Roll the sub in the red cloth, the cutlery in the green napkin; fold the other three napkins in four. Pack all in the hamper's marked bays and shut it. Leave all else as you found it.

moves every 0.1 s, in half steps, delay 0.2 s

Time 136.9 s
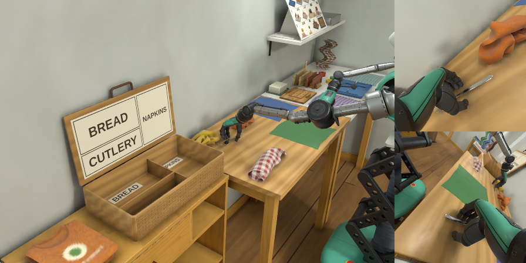C528 R674724723498600499434498425033t515522624i521572626m504569623r487572621l472575609e761647720 L537725659499600501575501434035t515478624i521428625m504428625r487428622l473426609e618659589

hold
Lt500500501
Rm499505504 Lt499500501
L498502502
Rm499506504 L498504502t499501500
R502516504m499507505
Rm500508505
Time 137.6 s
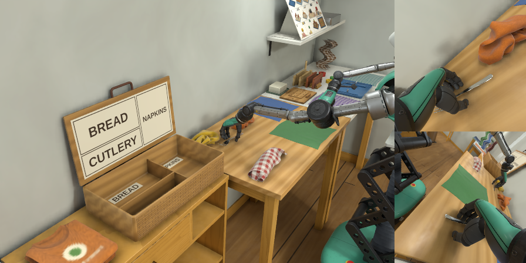C528 R674724723498600499434498425033t515522624i521572626m504569623r487573621l472575609e761647720 L537724659499600501575501434035t515478625i521428625m504428625r487428622l473426609e618659590

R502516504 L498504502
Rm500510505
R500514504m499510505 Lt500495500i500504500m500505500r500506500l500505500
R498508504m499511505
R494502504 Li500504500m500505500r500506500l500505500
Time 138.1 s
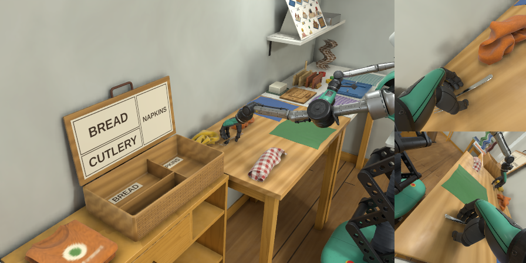C528 R674724723497600499434497425034t515522624i521572626m504570625r487573621l472575609e761647720 L537725659499600501575501434034t515478625i521429625m504429625r487429622l473427609e618659590

R490488505m500501500 Lt500494500i500504500m500505500r500506500l500505500
R490482503m500496498 Lt500494500i500504500m500505500r500506500l500505500
R492480503m500494498 Lt500493499i500504500m500505500r500506500l500505500
R492482503m500495497 Lt500492499i500504500m500505500r500506500l500505500
